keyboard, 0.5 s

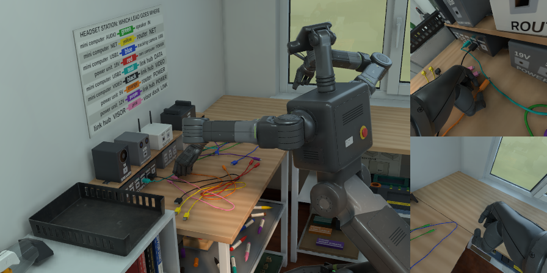R 361 639 2068, -40 91 8, 20 0 98, 6, tips 17 32 107, 18 62 108, 7 43 74, -10 40 66, -21 39 60. L -142 910 1800, -12 99 12, 70 0 72, 7, tips 18 -31 107, 18 -63 108, 7 -43 74, -10 -40 66, -21 -39 60. Base. Camera 907, -2 38 92, 100 6 0

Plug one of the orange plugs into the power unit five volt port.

L> d1 w2 q13 x1
